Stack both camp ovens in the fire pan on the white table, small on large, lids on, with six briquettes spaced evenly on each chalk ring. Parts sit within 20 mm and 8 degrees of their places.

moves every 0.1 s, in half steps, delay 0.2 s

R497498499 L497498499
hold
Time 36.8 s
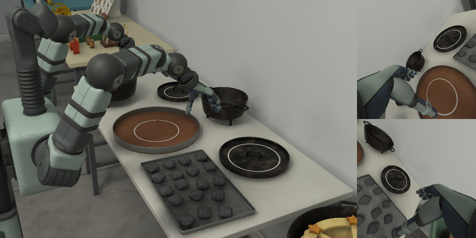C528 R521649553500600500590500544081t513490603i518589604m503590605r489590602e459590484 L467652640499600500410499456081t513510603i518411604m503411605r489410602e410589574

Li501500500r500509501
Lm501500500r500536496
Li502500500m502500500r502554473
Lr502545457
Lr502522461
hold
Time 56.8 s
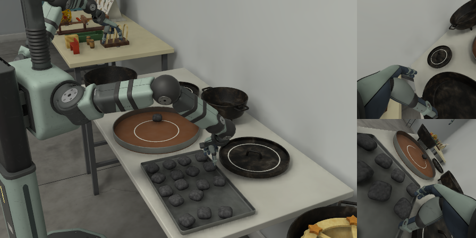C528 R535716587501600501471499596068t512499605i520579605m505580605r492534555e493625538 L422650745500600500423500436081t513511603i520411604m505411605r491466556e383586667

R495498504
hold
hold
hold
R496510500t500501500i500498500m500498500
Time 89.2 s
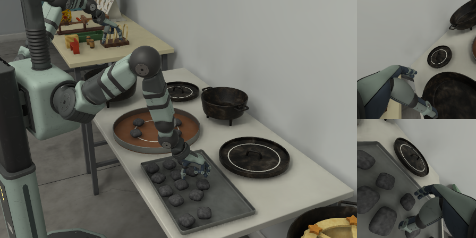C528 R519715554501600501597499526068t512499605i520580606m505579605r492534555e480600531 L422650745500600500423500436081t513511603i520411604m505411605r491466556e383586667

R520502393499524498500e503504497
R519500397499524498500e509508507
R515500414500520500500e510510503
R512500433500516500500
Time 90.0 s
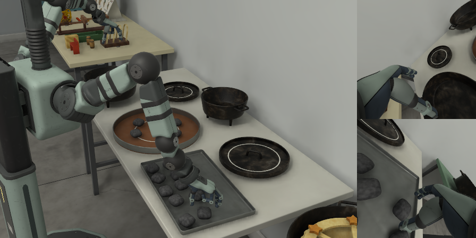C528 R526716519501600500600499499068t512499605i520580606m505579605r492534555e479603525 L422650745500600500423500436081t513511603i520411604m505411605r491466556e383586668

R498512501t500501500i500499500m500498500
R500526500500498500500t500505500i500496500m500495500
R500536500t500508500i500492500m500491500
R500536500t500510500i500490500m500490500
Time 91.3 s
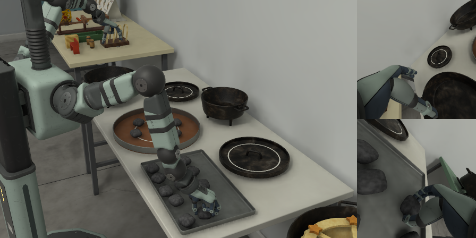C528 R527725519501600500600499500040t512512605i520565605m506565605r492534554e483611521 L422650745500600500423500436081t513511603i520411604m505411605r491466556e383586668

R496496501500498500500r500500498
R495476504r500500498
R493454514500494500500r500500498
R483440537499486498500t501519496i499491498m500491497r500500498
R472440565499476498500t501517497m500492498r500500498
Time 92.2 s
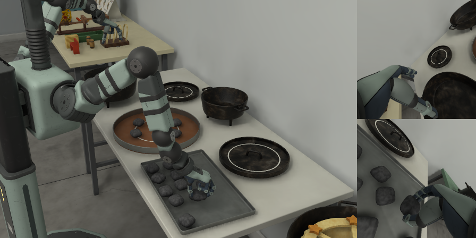C528 R522712532501600500599499517039t513512604i520564605m505564605r492534549e478599529 L422650746500600500423500436081t513511603i520411604m505411605r491466556e383586667

R457500601500462500500t502521496i499491499m500491498
R457500601500462500500
R457500601502462499500
R456500600502462499500t501519496
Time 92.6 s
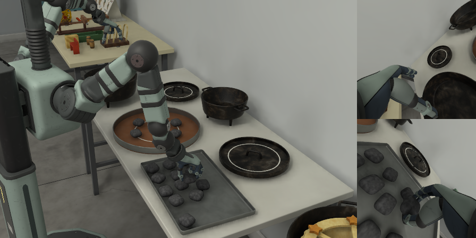C528 R513712553501600500590499543039t512512604i520564605m505564605r492536547e478597535 L422650745500600500423500436081t513511603i520411604m505411605r491466556e383586667

R458500599501462502500t501518497
R459500601501462502500t501517497i499491498
R459500601500462500500i499492499m500491498
R457500601500462500500t501516498m500492498
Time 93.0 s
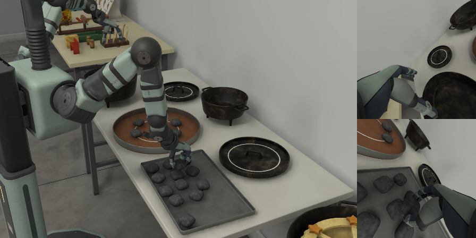C528 R504712575501600500575499566039t512513604i520564605m505564605r492536547e480597544 L422650745500600500423500436081t513511603i520411604m505411605r491466556e383586667

R459500601500462500500t501515498i499493499
R458498599502462499500
R458498599502462499500
R458500599500462500500
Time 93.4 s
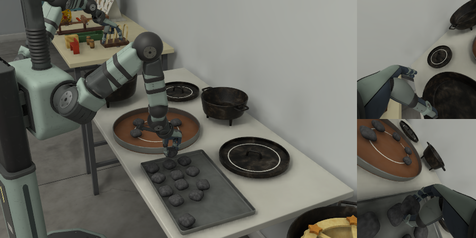C528 R495712596501600500554500584040t512512605i520564606m506564605r492536547e480597558 L422650746500600500423500436081t513511603i520411604m505411605r491466556e383586667

R459500601500462500500
R459502601501462502500
R459512596501462502500
R461522591502466499500
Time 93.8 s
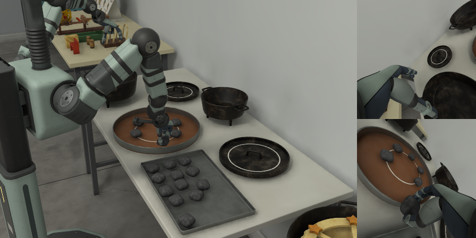C528 R487713618501600500529500596040t512512605i520564605m506564605r492536547e476599573 L422650746500600500423500436081t513511603i520411604m505411605r491466556e383586667

R471536572502472499500
R479546549500480500500
R489546526500490500500
R495538509502496499500
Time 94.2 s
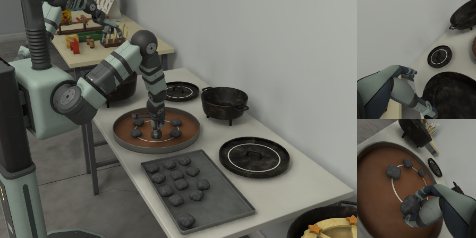C528 R479717637500600500504500600040t512512605i520564605m506564605r492536547e474605586 L421650746500600500423500436081t513511603i520411604m505411605r491466556e383586667

R500520500
hold
Rt502519497i500492499
Rm499492498
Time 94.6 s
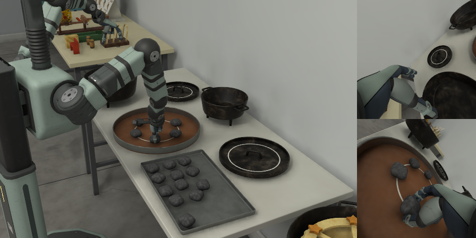C528 R477725641500600501499499600040t512512605i520564605m506564605r492536547e476612590 L421650746500600500423500436081t513511603i520411604m505411605r491466556e383585667

Rt501515498i500494499m499494498 L505502496t500498501i500501501m500502500
Rt500505500i499498500m500498500 L524512484500506500500t500496501i500503501r500500499
R500500496t500499500i499500500m501500500 L547526472500512500500t500492502i500506502m500504501r500500498
Ri500501500m501501500 L567538462500518500500t500499500i500501500m500501500r500500499
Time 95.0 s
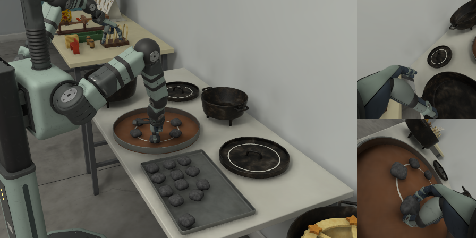C528 R477725641500600501499499600040t512512605i520564605m505564605r492536547e476613590 L422650746500600500423500436081t513510603i520411604m505411605r491466556e383586667

Rt500499500i500501500m500501500 L579546455500520500500t500502500i500497499
Ri500501500m500501500 L582548452502522499500r500500501
R501496497500502500500t500497500i500503500m500503500 L582548452502522499500m500499500
R501472497500508500500t500494500i500508500m500508500r500499502 L582548452500522500500
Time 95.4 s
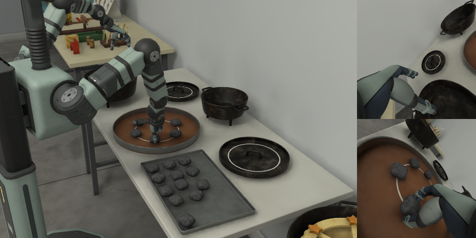C528 R477725641500600501499499600043t512510605i520565605m506565605r492536547e476613590 L434658739500600499417499445080t513507604i520416606m505413605r491466555e390588666

R503444497500516500500t500492500i500511500m500511500r500499504 L584548451500522500500
R507434495500528500500t500491500i500511500m499512500r500498505 L582548452502522499500
R510440494500536500500t500490500i500510500m499511500r500499505 L580548453502522499500
R514452492500538500500t500489499i500510500m500511500r500499504 L583548454500522500500
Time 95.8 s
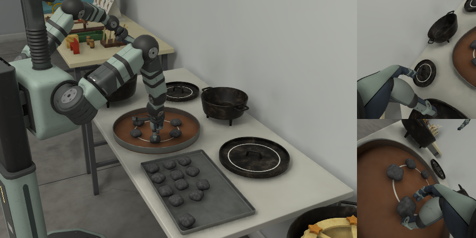C528 R478720640500600500505500600055t512505605i520573606m506572605r492535549e474607589 L452669729499600500409499459081t513508604i520414605m505412605r491466555e398594665

R514460492500538500500i500508499m500508500r500500503 L584550456500522500500
R514464492500540500500 L582550456500522500500
R514466492499540498500 L575546457500520500500
R512468491499540498500 L563536464502516499500
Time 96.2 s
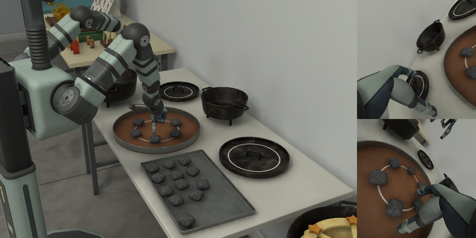C528 R481709639500600500531500595081t512492604i520586605m505586605r492533554e467597586 L469680719499600500403499474081t513509604i520414605m505412605r491466555e406603665

R512470491500540500500 L549528472501512497500
R513472490500540500500 L526514483499508498500
R514474492500540500500 L506504493
R512474493502540499500
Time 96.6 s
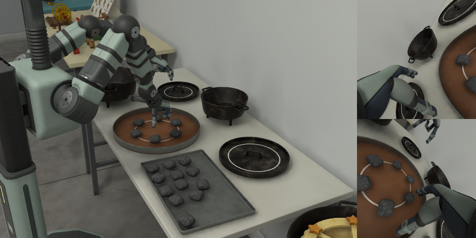C528 R484703637501600500557500582081t512491604i520587605m505587605r492534555e458591587 L483688711499600500401500487081t513509604i520414605m505412605r491466555e412612667

R512476491502540499500
R513476490500540500500
R514476492500540500500
R514478492500538500500e496498501
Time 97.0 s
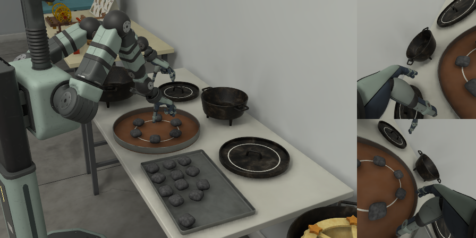C528 R487698636501600500578499562081t512491604i520587605m505587605r492534555e451588589 L484689710500600500401500488081t513508604i520414605m505412605r491466555e412614667

R514476492500538500500e507500497
R513476490500538500500
R513478490500538500500
R510482492500532500500
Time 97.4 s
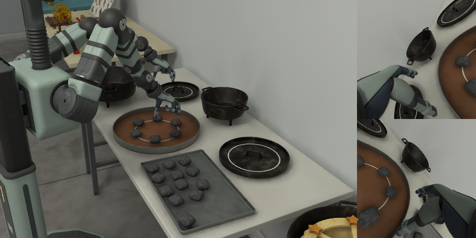C528 R490693634500600500593500538081t512491604i520587605m505587605r492534555e448587590 L484689710500600500401500488081t513509604i520414605m505412605r491466555e412613667

R507486495500524500500
R505492496500514500500
R501496497
hold
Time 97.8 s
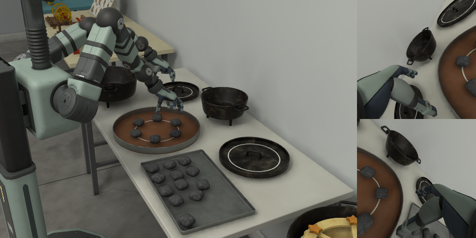C528 R493689633500600500599500515081t512491604i520587605m505587605r492534555e446587591 L484689710500600500401500488081t513509604i520414605m505412605r491466555e412613667

hold
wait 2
R500500496
L497498497
hold
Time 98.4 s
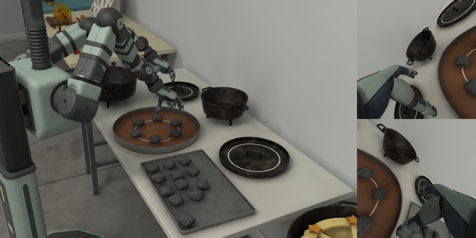C528 R493689633500600500599500513081t512491604i520587605m505587605r492534555e446587591 L484689710500600500401500488081t513509604i520414605m505412605r491466555e412613667

hold
hold
B500502500
B499508500
B499518500
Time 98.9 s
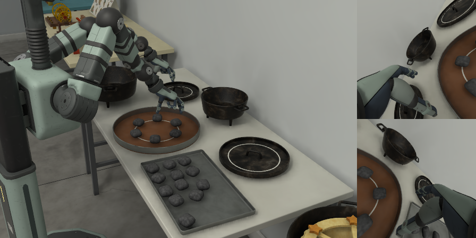C528 R493689633500600500599500513081t512491604i520587605m505587605r492534555e446587591 L484689710500600500401500488081t513509604i520414605m505412605r491466555e412613667

B498528501
B498537501
B497544501
B497551501
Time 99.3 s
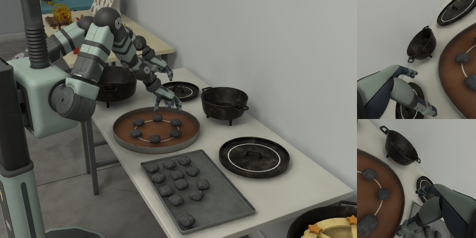C528 R489689637499600501599500513081t512491604i520587605m505587605r492534555e441587595 L480689714499600500401499488081t513508604i520414605m505412605r491466555e408613672

B496557501
B496562501
B495566501
B495568502
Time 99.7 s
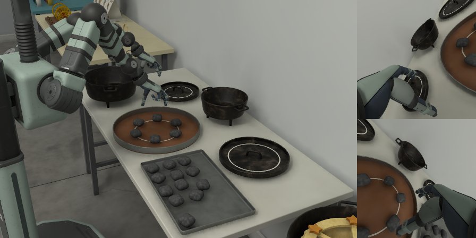C528 R474689653500600500599500513081t512491604i520587605m505587605r492534555e427587611 L465689730500600500401500488081t513508604i520414605m505412605r491466555e393613687

B495569502
B496568501
B496567501
B496563501
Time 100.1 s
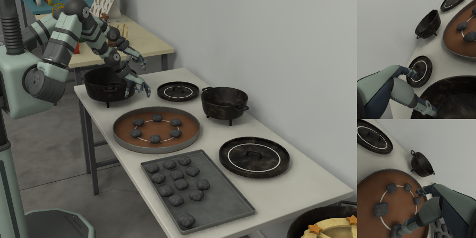C528 R454689674500600500599500514081t512491604i520587605m505587605r492534555e407587632 L444689752500600500401500487081t513509604i520414605m505412605r491466555e373613708

B496559501
B496554501
B497547501
L500498496 B497539501
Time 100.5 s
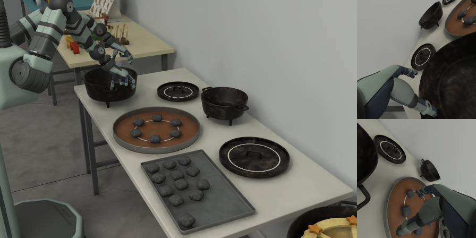C528 R435689694500600500599500514081t512491604i520587605m505587605r492534555e389587651 L425689772500600499401500487081t513509604i520414605m505412605r491466555e354613728

B498530501
B499522501
B499512500
hold
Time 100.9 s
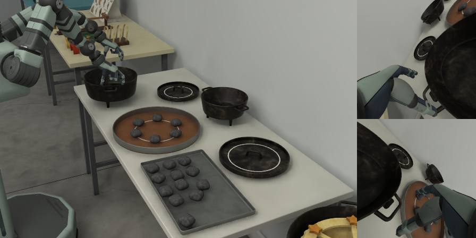C528 R423689707500600500599500514081t512491604i520587605m505587605r492534555e377587664 L413689785500600499401500487081t513509604i520414605m505412605r491466555e342613740

hold
hold
hold
hold
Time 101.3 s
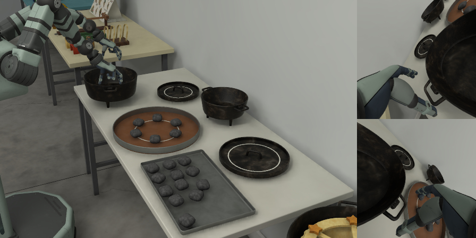C528 R421689709500600500599500514081t512491604i520587605m505587605r492534555e374587666 L411689786500600500401500487081t513509604i520414605m505412605r491466555e340613742

hold
hold
hold
R496510501t500504501i500497501m500499500 L496508500t500496501i501500500m500501500
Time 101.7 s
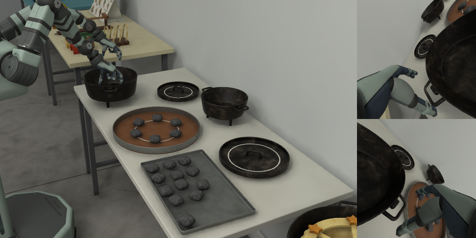C528 R421689709500600500599500514081t512491604i520587605m505587605r492534555e374587666 L411689786500600500401500487081t513509604i520414605m505412605r491466555e340613742

R492520507t500507501i500493501m500495500e519518514 L493520503t500493501i500504500m500504500
R492532512t500510501i500490501m500492500e531526518 L491534506t500490501i500507500m500508500
R493538509t500511500i500489500m500490500e526530522 L493542505t500489500i500509500m500510500
R495540504t500510500i500490500m500489500 L496542501t500490500i500506499m500511500
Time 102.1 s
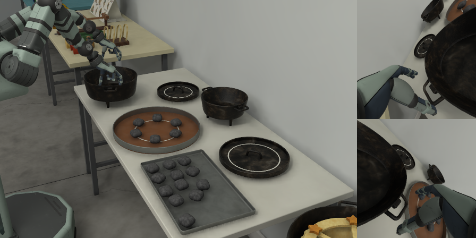C528 R420691710500600500599500514078t512494605i520584606m505586605r492534555e375588667 L410691787500600500401500487079t513505605i520415606m505413605r491466555e340614743

R496536501t500509500i500491500m500489500 L497538499t500491500i500506499m500511500
R497528499t500509500i500490500m500489500 L497528499t500491500i500507500m500511500
R497524497t501505500i500499500m500499500e521520509 L497522497501500502500t500500499i500499500m500501500
Rt502510500i500496500r500500499e521518504 Lt500493499i500502500m500501499r500500499
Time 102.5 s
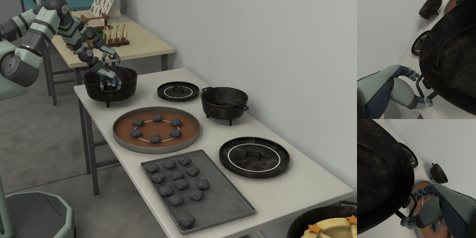C528 R420699711500600500599500514056t512505605i520573606m505573605r492534555e379594672 L410699788500600500401500487056t513493605i520425606m505426605r491466555e341619744

R498514501t501510500i499495500m500500499r500500498 Lr500500498
Rt501510499i499493499m500496499 Lt501490500i500506500m500504499
Rt502512499i500494500m500495499r500500498 Lt501490500i500507500m500505500r500500498
Rt502513499i500492500m500495500r500500498 Lt501489500i499509500m500506500r500500498
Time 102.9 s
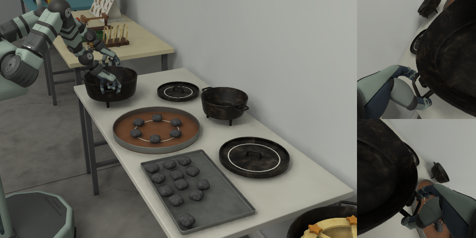C528 R420702711500600500599500514053t512507605i520573606m505571605r492534554e382596673 L410703788499600500401499487054t512492604i520424605m505428605r491466555e342621745

Rt502514499i500490500m500495500r500500498 Lt501489499i499510500r500500498
Rt502515498i499489499m500495499 Lt501487499m500505499r500499498
Rt502517498i499488499r500501498 Lt501486498i500510500m500505499
Rt502518498 Lt502485498r500499498
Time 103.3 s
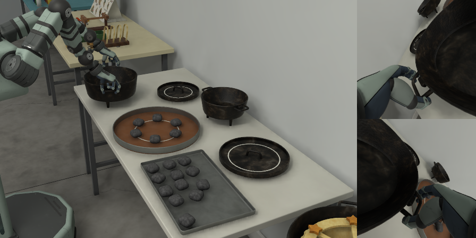C528 R419702711500600500599500514047t512509604i520572605m505566605r492534552e382596673 L410703788499600500401499487051t512491604i520425605m505430605r491466552e342621745

Rt503519498m500497500 Lt502484498i500511500m500506499
Rt503520497i500488499r500501499 Lt502483498i499512500
Rt503522496i500487499m500496499 Lt502482498m500507499
R499494498 Lt502480497i499513500r500500499
R499484498502498499500t503523496i499486499m500495499r500500499 L498484494
R501470497502496499500t503524496i499485499 L493472494t502478497i499514500m500508499
R502456495502494499500 L482456488501494497500t503477496i499515500m500509498r500500499
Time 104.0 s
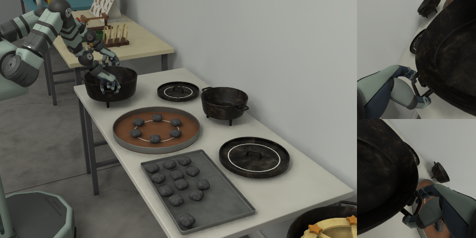C528 R419702711499600500599501514044t512511604i520571605m505563604r492535549e382596673 L410703788499600500401499487049t513490604i520425605m505431605r491465550e342621745

R503442490501490497500t502527495m500493498r499501499 L470440480501488497500t503476495i499516499
R500434483503482497500 L455428468503484497500t502474494i500515499m501511497r500499499
R500436478503476497500 L439430462503478497500t502473494e481422452
R503434480503472497500 L433428456503474497500e467416455
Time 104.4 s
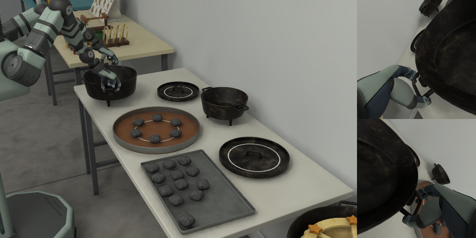C528 R420698711499600499598502518045t512511604i520572605m505564605r492536548e381592668 L407700787498600499402498482050t513490605i519425605m504431605r491465548e341614741

R505442485502472499500 L433440456501472497500e458422461
R502456488502474499500 L439452460501476497500e457436472
R501468491502478499500 L445466464502478499500e457450485
R500474494501482497500 L458468470502484499500e461462494
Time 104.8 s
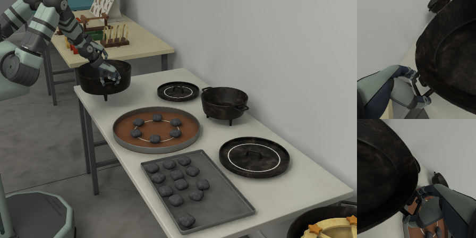C528 R421689707499600500593501536045t512511605i520573605m505564605r491536548e382585657 L394690780499600499406498465050t513490605i520425605m505431605r491464548e335597730

R499476496501486497500 L467470477501488497500e470474499
R497480497502492499500 L481474486e482488503
L493478494503498497500e493498505
L499480496e498502505
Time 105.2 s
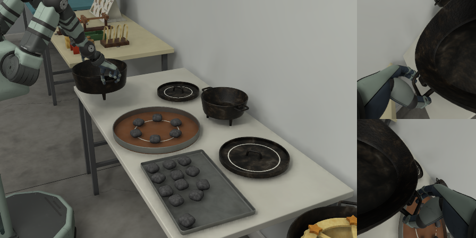C528 R422686705500600499588500548045t512511604i520573605m505564605r491536548e384583651 L384688774498600499412498453050t513490605i520425605m505431605r491464548e327588727

hold
hold
B500496501
B500489503
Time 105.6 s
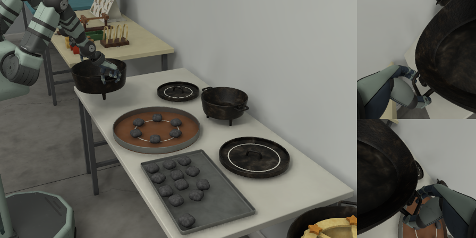C528 R422686705499600500587501549045t512511605i520573605m505564605r491536548e384583651 L383687773498600499412498452050t513490605i520425605m505431605r491464548e326587727

B500481504
B499473506
B499466507
B499459509
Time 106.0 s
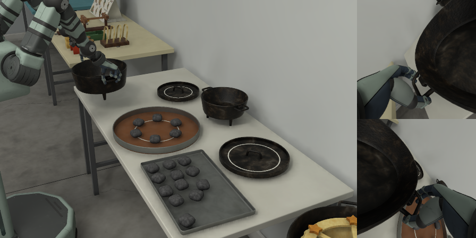C528 R423686704500600500587500550045t512511605i520573605m505564605r491536548e387583648 L384687772498600499413498451050t513490605i520425605m505431605r491464548e328587724

B500453511
B500447512
B499442513
B499437514
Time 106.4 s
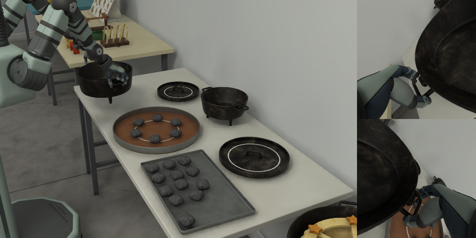C528 R433686693500600500586500552045t511511604i520573605m505564605r491536548e397583637 L392687760498600499414498449050t513490605i520425605m505431605r491464548e337587711

B499433515
B500431516
B500429516
B500428517
